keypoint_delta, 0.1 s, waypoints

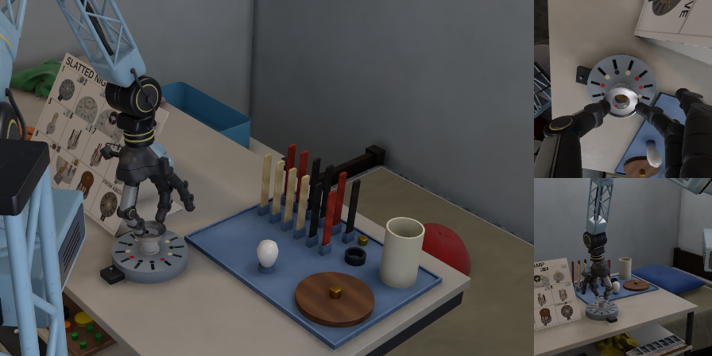R -195 950 1432, 10 99 -7, 54 0 84, 41, tips 0 -33 176, 30 95 176, 0 31 178, -30 95 176. Base. Camera 1053, 3 51 86, 100 -5 0

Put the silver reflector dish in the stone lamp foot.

R498510500509499514493499488t500508498i500500500m500488497r500500500 B501500500
